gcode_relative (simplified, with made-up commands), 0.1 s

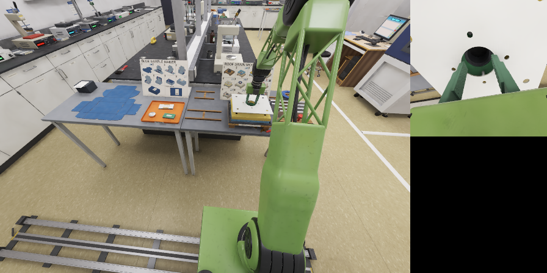R 860 -46 134, 0 0 -100, 0 -100 0, 52. Base. Head 5 49. Camera 18 202 704, 66 6 -75, 9 -100 0

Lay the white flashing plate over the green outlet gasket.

G91 G1 X0.1 Y0.0 Z-2.7 A0.0 B0.0 C0.0 S63.9
